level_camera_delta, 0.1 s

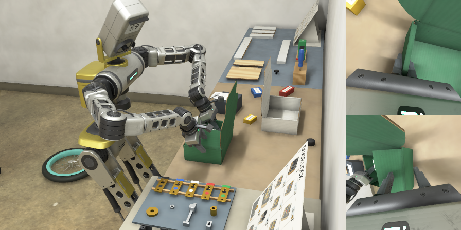R 70 881 1452, 39 83 41, -14 49 -86, 54. L 157 966 1701, 47 87 -15, -31 1 -95, 9. Base. Camera 989, -3 46 89, 100 6 0

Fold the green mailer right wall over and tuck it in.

R509517517503498492506 L502511499499500499491
